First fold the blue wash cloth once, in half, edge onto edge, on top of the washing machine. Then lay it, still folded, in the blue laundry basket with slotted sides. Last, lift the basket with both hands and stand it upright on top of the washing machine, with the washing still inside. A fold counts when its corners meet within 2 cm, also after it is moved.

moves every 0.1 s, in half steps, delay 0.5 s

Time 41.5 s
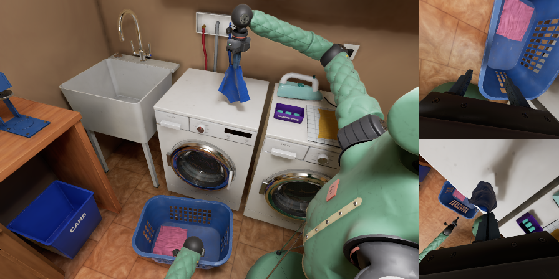C543 R537608502500600500573500568002e657594510 L495790352504598519511480597071e468669238

hold
hold
R502498498
R502508498
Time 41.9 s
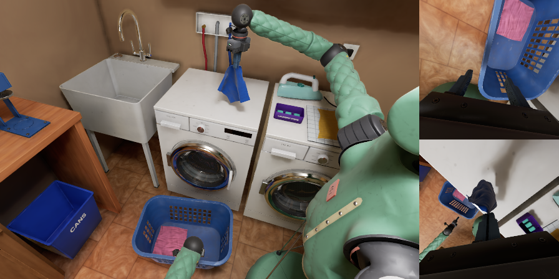C543 R537608502500600500573500568002e657594510 L495790352504598519511480597071e468669238

R500526500
R498550504
R496572506
R493584512
R489584520
R485580527
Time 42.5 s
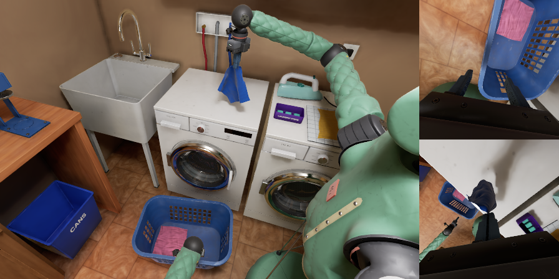C543 R537609502500600500573500568002e657594510 L495790352504598519511480597071e468669238

R482578533e484506503
R480574539e480498503
R476568547
R474560551
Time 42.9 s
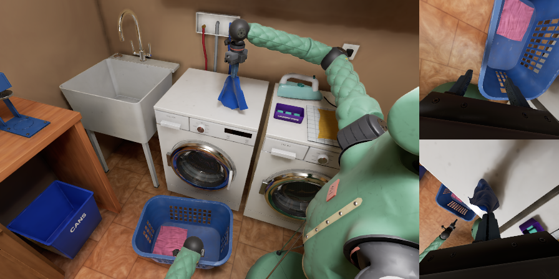C543 R536625504500600500573500568002e659598510 L495790352504598519511480597071e468669238

R472554553
R469546559
R467540563
R465532563
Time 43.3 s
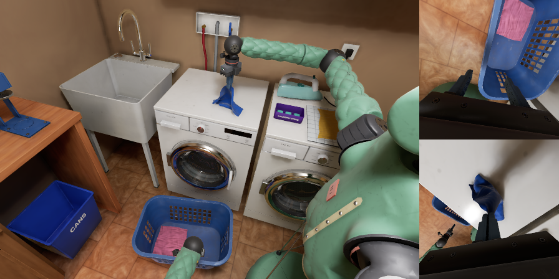C543 R532643512500600500573500568002e658600510 L495790352504598519511480597071e468669238

R465526565
R465522565e440488503
R467518565
R465512565
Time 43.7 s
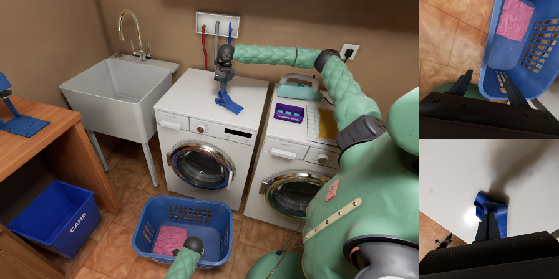C543 R526656525500600499573500568002e652601511 L495790352504598519511480597071e468669238

R467512563
R467510561
R467508559
R474504545
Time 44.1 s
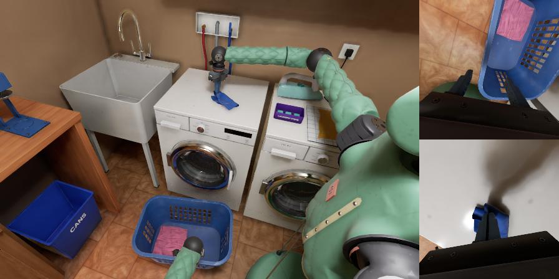C543 R518663539500600499573500568002e642599512 L495790352504598519511480597071e468669238

R485500529
R493496514
hold
hold
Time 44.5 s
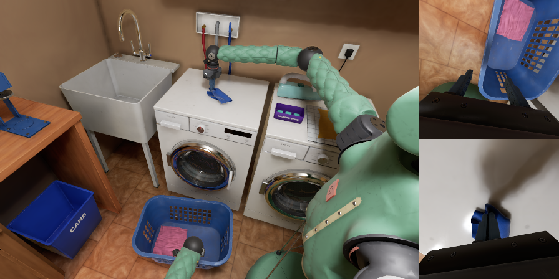C543 R510667554500600499573500568002e630599512 L495790352504598519511480597071e468669238

hold
hold
R502488494500502500500
R502474490e486490497
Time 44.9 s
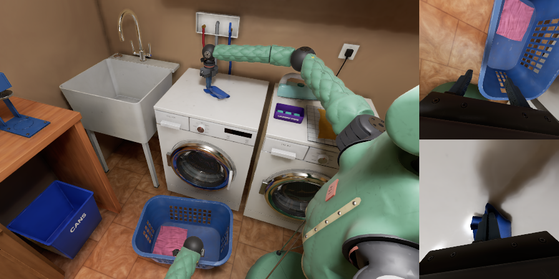C543 R506669562500600500573500568002e623599512 L495790352504598519511480597071e468669238

R503452482500504500500
R505432474500506500500
R507418470500508500500
R506406466500510500500e496478498
R506400462500512500500e498470496
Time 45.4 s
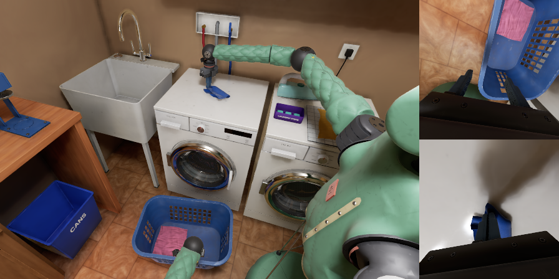C543 R506668561500600500574500568002e623599512 L495790352504598519511480597071e468669237

R506402458500512500500e496470496
R508404452500514500500
R508410444500514498500
R511420436498516498500
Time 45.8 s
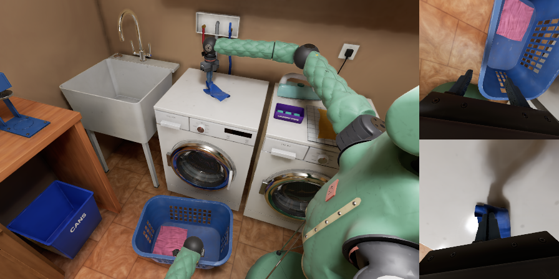C543 R507655557500600500576500565002e626595512 L495790352504598519511480597071e468669237

R511426428498520500500
R514436419500522500500e506480496
R514446413500522500500
R514452407498524500500
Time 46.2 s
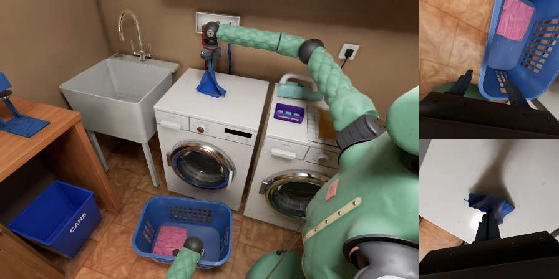C543 R508634548499600501582500557002e630589511 L495790352504598519511480597071e468669238

R514460405498524500500
R512468416500522500500
R511474430500518500500
R508480448498512500500
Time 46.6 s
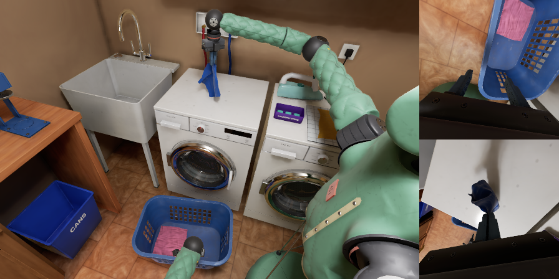C543 R510619533500600500589500545002e634586511 L495790352504598519511480597071e468669238

R505486468498508500500e490488498
R503492484
hold
hold
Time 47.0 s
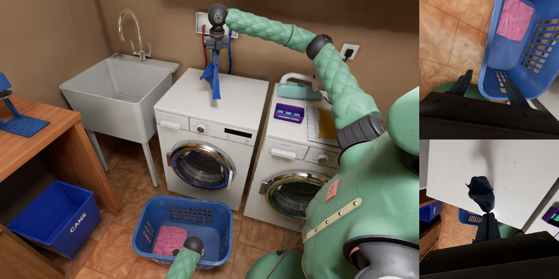C543 R513611514500600501596500529002e637584510 L495790352504598519511480597071e468669238

hold
hold
hold
hold
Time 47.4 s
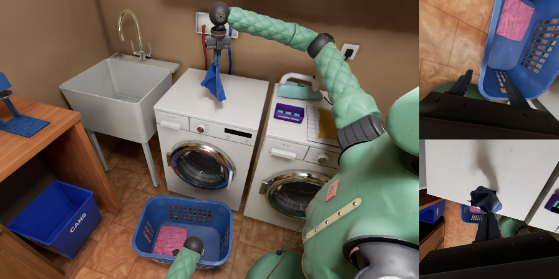C543 R514608507500600500597500523002e637583510 L495790352504598519511480597071e468669238

hold
hold
hold
hold
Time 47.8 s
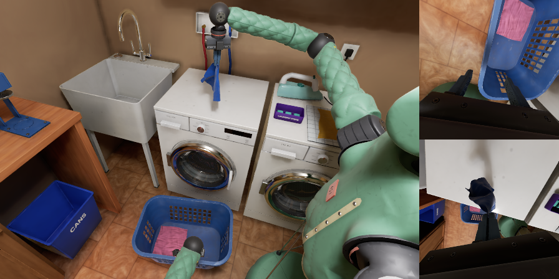C543 R514608507500600500597500523002e637583510 L495790352504598519511480597071e468669238

hold
hold
hold
hold
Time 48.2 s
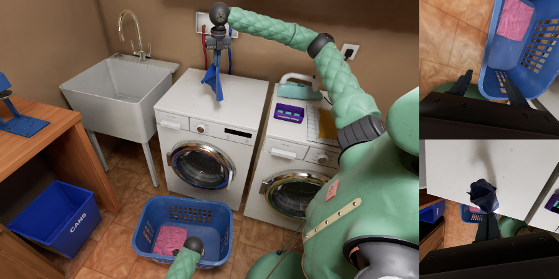C543 R514608506500600500597500523002e637583510 L495790352504598519511480597071e468669238

hold
hold
hold
hold
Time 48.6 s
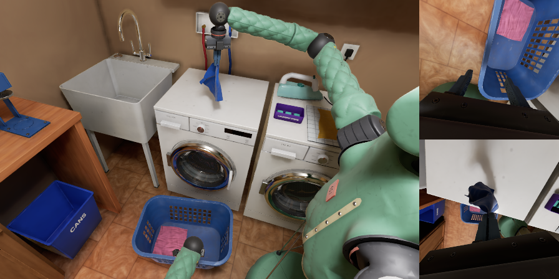C543 R514608506500600500597500523002e637583510 L495790352504598519511480597071e468669238

hold
hold
hold
hold
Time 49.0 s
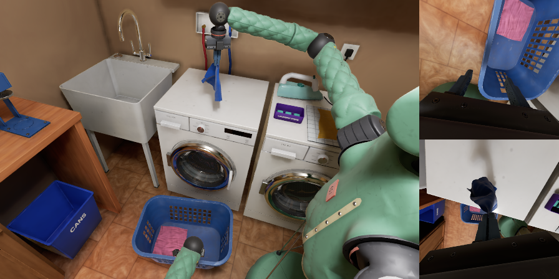C543 R514608507500600500597500523002e637583510 L495790352504598519511480597071e468669238

hold
hold
hold
hold
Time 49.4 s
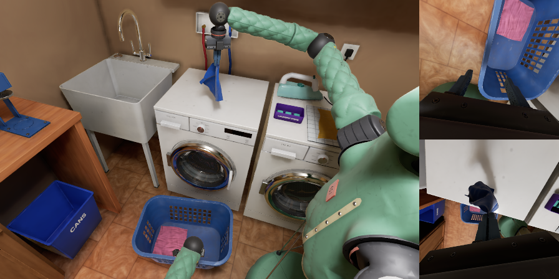C543 R514608507500600500597500523002e637583510 L495790352504598519511480597071e468669238

hold
hold
hold
hold
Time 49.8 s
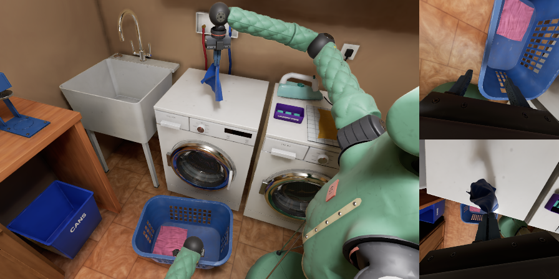C543 R514608506500600500597500523002e637583510 L495790352504598519511480597071e468669238

hold
hold
hold
hold
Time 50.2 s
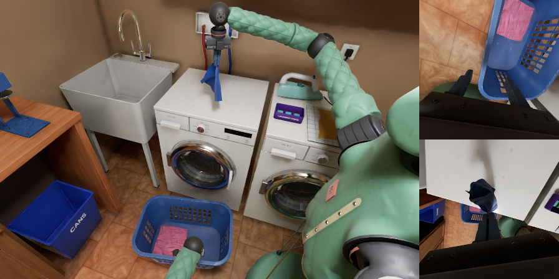C543 R514608507500600500597500523002e637583510 L495790352504598519511480597071e468669238

hold
hold
hold
hold
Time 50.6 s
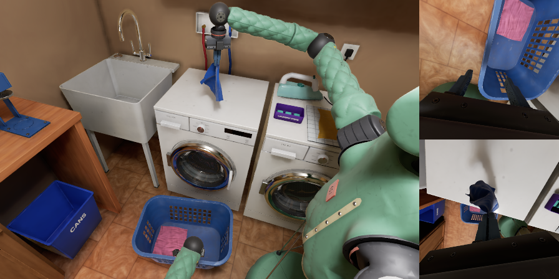C543 R514608507500600500597500523002e637583510 L495790352504598519511480597071e468669238

hold
hold
R500496490
R497496478
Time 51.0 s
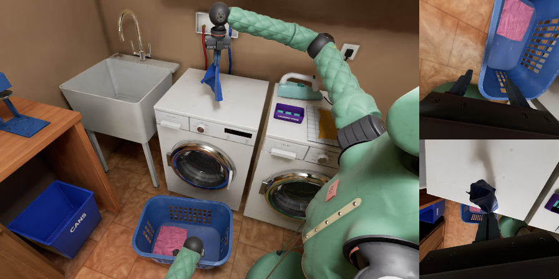C543 R514608506500600500597500523002e637583510 L495790352504598519511480597071e468669238

R494496462
R490496446
R487498427500502500500
R484498413e464482496
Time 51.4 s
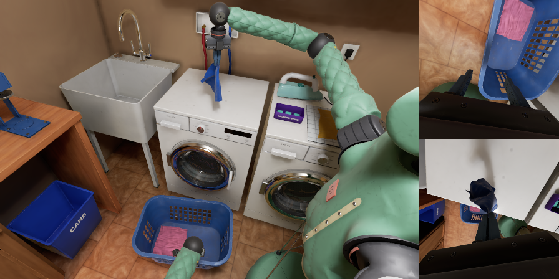C543 R514608507500600500597500523002e637583510 L495790352504598519511480597071e468669238

R482498405e458476494
R482498403
R482502401
R482506401
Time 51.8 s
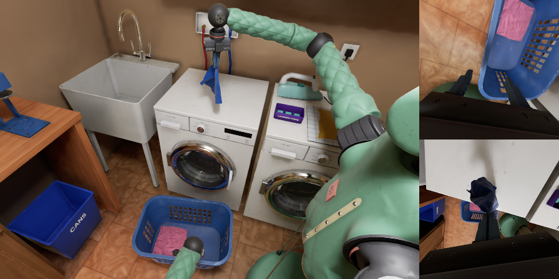C543 R512608499500600500597500523002e635582510 L495790352504598519511480597071e468669238

R484522413e452488494
R485538423e456492494
R490556446e466506498
R496572464500500500500e472516501
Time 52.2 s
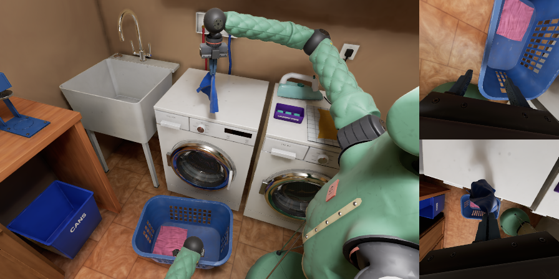C543 R508609480500600500598500522002e629578509 L495790352504598519511480597071e468669238

R499582480
R500584492
R502582500
R504582504e494530506
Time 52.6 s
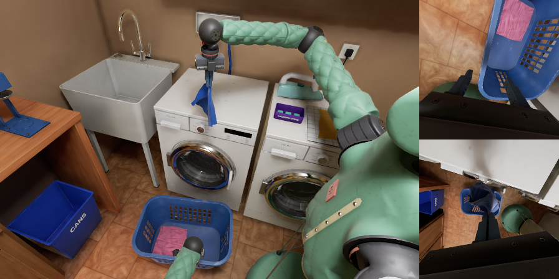C543 R505614461500600500598500522002e621575508 L495790352504598519511480597071e468669238

R507574516e504526506
R513568533e512530507
R518550551e522530507
R523532563e534528508
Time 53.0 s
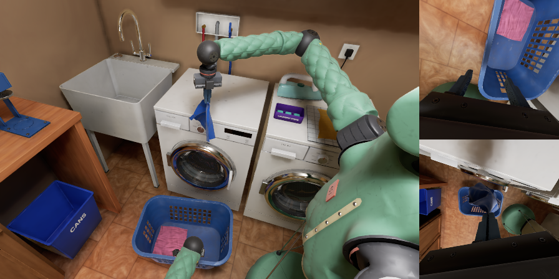C543 R504632456500600500597500522002e618581509 L495790352504598519511480597071e468669238

R525514573e538520506
R525502577e536516504
R525496577e532512501
R527496577
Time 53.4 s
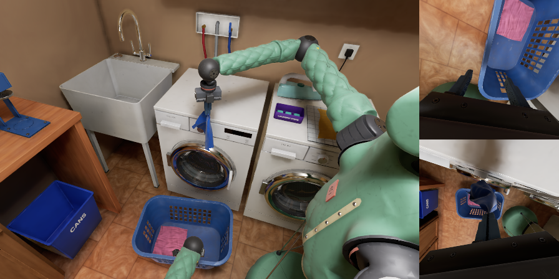C543 R505649460500600500597500522002e621587510 L495790352504598519511480597071e468669238

R527496575
R527498577
R527500577
R525502575e518504499
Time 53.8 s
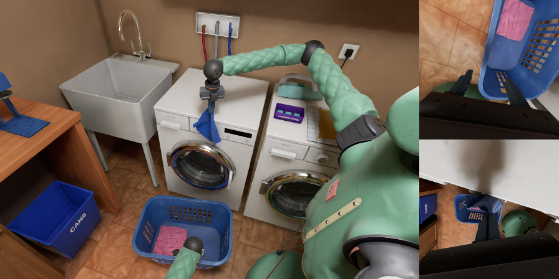C543 R510655476500600500597500522002e631592512 L495790352504598519511480597071e468669238

R523504575
R523506573
R527510575
R527514575
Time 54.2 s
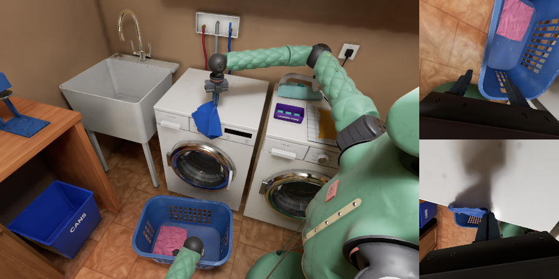C543 R516655496500600500597500522002e643597512 L495790352504598519511480597071e468669238

R525514573
R525514573
R525514573e500498500
R525514573
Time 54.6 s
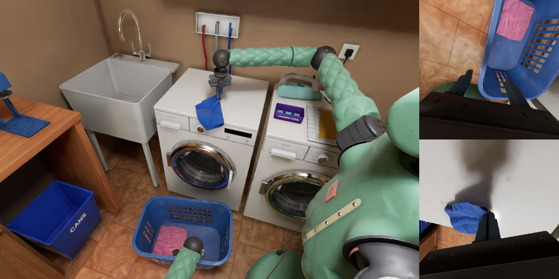C543 R520656511500600500597500522002e647598511 L495790352504598519511480597071e468669237

R525512573
R525514573
R525514573
R525514571
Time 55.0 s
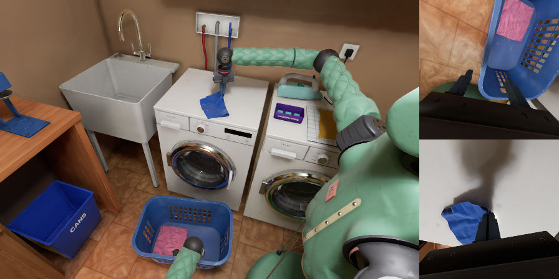C543 R526660528500600500597500522002e652601511 L495790352504598519511480597071e468669237

R521510563
R518508551
R512504535
R507500518
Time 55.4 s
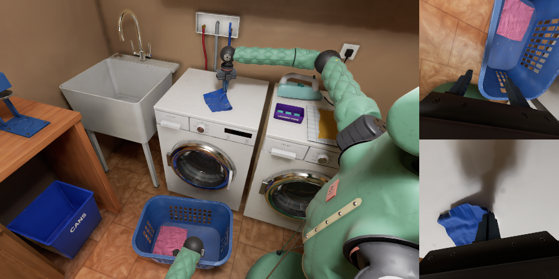C543 R531664545500600500597500522002e653602511 L495790352504598519511480597071e468669238

R504498506
R502496500
hold
hold
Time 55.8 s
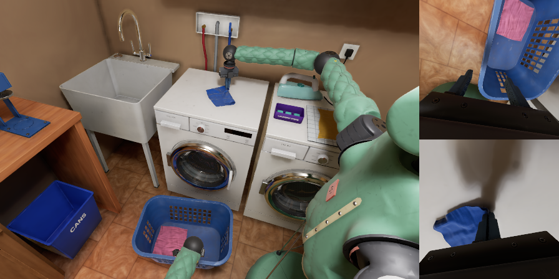C543 R536668561500600500597500522002e653603511 L495790352504598519511480597071e468669238

R508498498
R516500501
R520502503
R518502503500500500513
hold
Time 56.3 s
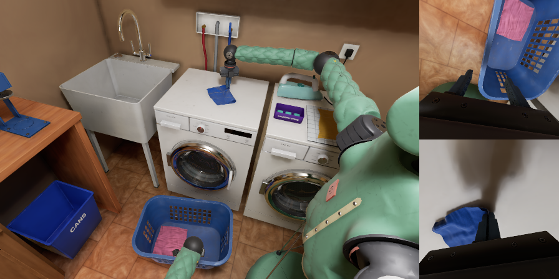C543 R537669562500600500597500522002e653603511 L495790352504598519511480597071e468669237

R504496498
hold
R502496498500500500509
Re480490503
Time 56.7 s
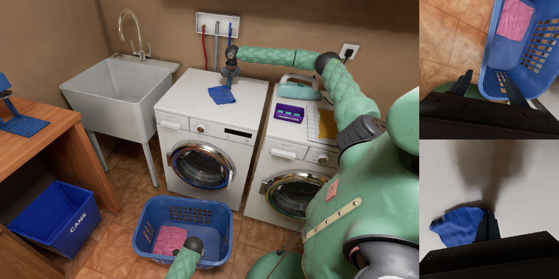C543 R539669563500600500597500522002e655604511 L495790352504598519511480597071e468669238

R500494498
R500480498
R500470496
R500454490
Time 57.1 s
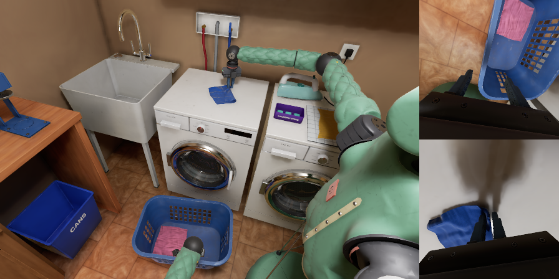C543 R540670563500600500597500522015e656604511 L495790352504598519511480597071e468669237

R499444480500500500492
R496452458
R493466436500500500485
R493474424
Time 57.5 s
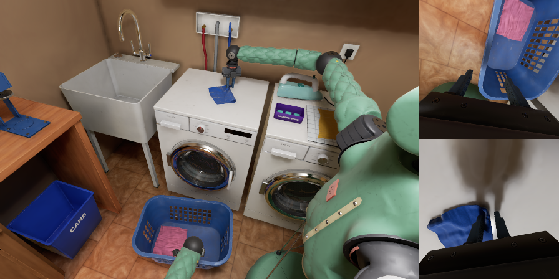C543 R540669564500600500597500522024e656603511 L495790352504598519511480597071e468669238

R493478428
R493482444
R496488462
R499492480
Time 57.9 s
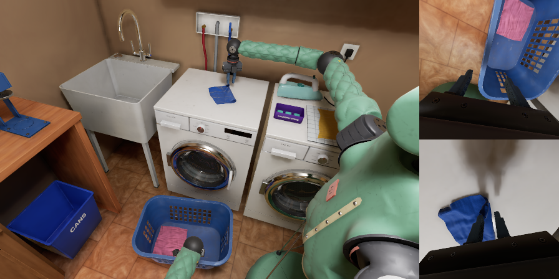C543 R540659559500600500597500523020e657603510 L495790352504598519511480597071e468669237

R500494492500500500503
R500496498500500500503
R500496498500500500503
R502496498500500500496
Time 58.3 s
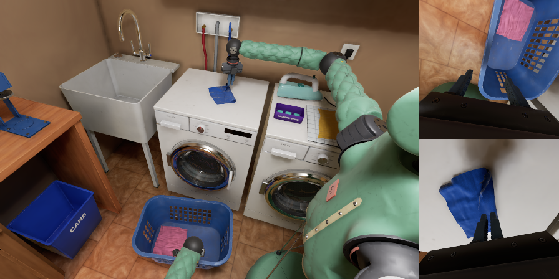C543 R538655545500600500597500522008e660603510 L495790352504598519511480597071e468669238

hold
hold
hold
hold
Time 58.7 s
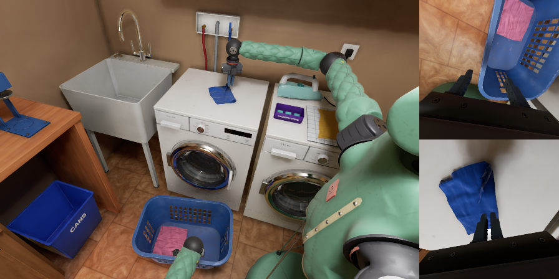C543 R538655542500600500597500522011e660603510 L495790352504598519511480597071e468669238

R490504500
R476516503e462486506
R458536510e440482509
R445548514e432486509
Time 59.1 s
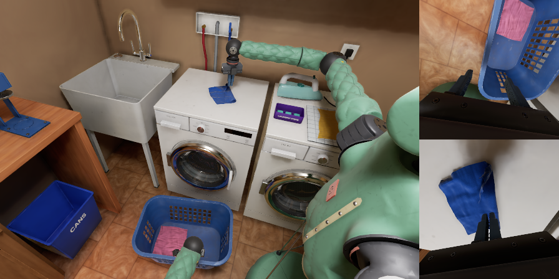C543 R538655543500600500597500522004e660603510 L495790352504598519511480597071e468669238

R453552512e438494507
R472548507e450498506
R500532504
R522516501
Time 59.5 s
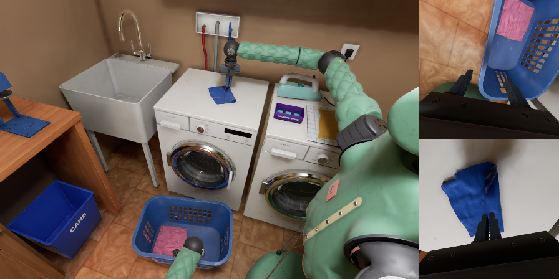C543 R534658544500600500597500522004e657602510 L495790352504598519511480597071e468669238

R540504502
R550498502
R554496502
R554496504
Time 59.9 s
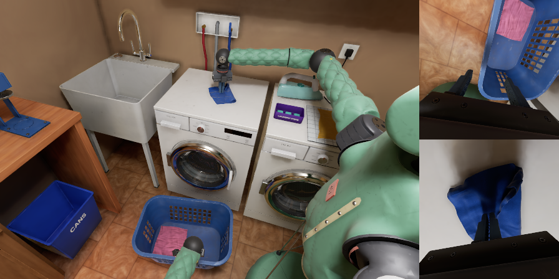C543 R525670546501600500597499522004e647601512 L495790352504598519511480597071e468669238

R552496502
R554496498
R554494494
R555494488
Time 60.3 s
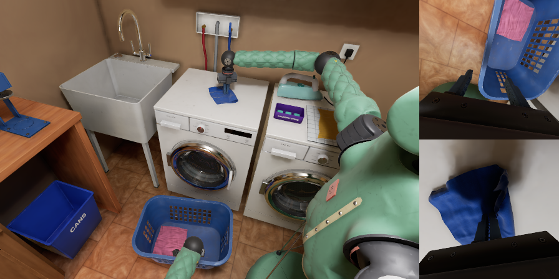C543 R534671547500600500597500522004e654603511 L495790352504598519511480597071e468669237

R555496484
R555496478
R551494472
R544492466
